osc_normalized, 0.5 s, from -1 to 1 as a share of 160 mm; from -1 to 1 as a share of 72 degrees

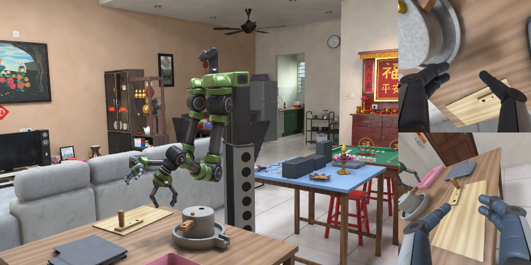R 563 5 988, 44 81 -37, 74 -57 -36, 50, tips 0 -34 146, 12 33 147, -12 33 147. L 469 494 977, -4 -1 -100, 100 -6 -4, 54, tips 0 36 146, 12 -36 146, -12 -34 147. Base. Camera 776 2094 1502, -29 -95 -12, -96 29 -3

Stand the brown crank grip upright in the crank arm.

[0.001, -0.002, 0.000, 0.000, 0.000, 0.000, 0.21, 0.000, 0.000, 0.000, 0.000, 0.000, 0.000, 0.000, 0.000, 0.000, 0.570, -0.557, -0.116, 0.004, -0.014, -0.085, 0.14, 0.000, 0.000, 0.000, 0.000, 0.000, 0.000, 0.000, 0.000, 0.000, 0.000, 0.000, 0.000]
